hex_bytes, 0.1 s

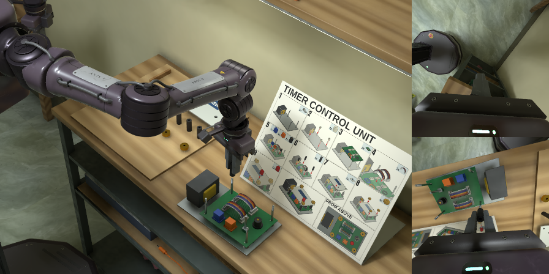R 68 1182 1215, 0 100 0, -60 0 80, 15. L -527 1170 1768, 0 100 0, 35 0 94, 0. Base. Camera 1307, 0 66 75, 100 0 0

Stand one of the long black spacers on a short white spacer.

7FE800852800800800FF1800800800800800800FFB800800800
